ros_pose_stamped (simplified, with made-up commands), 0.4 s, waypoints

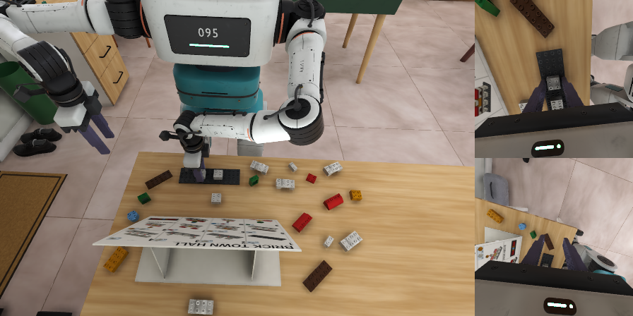R 319 -298 217, 0 0 -100, -99 -17 0, 48. L 291 -50 26, 0 1 -100, -100 -5 0, 41. Base. Camera 697 110 741, -56 -4 -83, -8 100 1
right_pose: {position: {x: 0.3195, y: -0.2981, z: 0.2171}, orientation: {x: -0.765, y: 0.644, z: 0.002, w: 0.001}}
right_gripper: {position: 0.0482}
left_pose: {position: {x: 0.2908, y: -0.0495, z: 0.0256}, orientation: {x: -0.723, y: 0.691, z: 0.002, w: 0.002}}
left_gripper: {position: 0.0414}
base: {forward: 0.0000, left: 0.0000, turn_left: 0.000}

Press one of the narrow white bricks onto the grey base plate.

right_pose: {position: {x: 0.3194, y: -0.2980, z: 0.2171}, orientation: {x: -0.765, y: 0.644, z: 0.002, w: 0.001}}
left_pose: {position: {x: 0.2855, y: -0.0015, z: 0.0617}, orientation: {x: -0.802, y: 0.597, z: 0.007, w: 0.007}}
